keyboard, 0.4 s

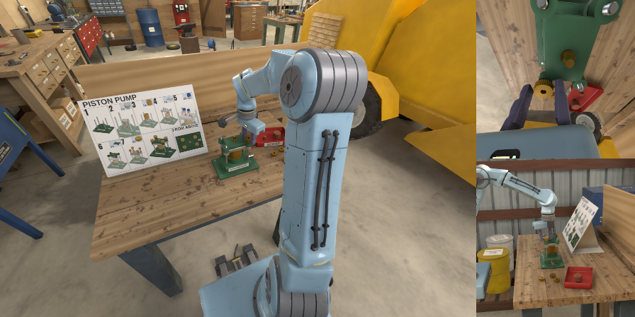R 29 421 569, 0 100 1, -63 -1 78, 37. Base. Camera 573, 0 69 73, 100 0 0

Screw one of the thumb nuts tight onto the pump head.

> a6 s13 q47 l1
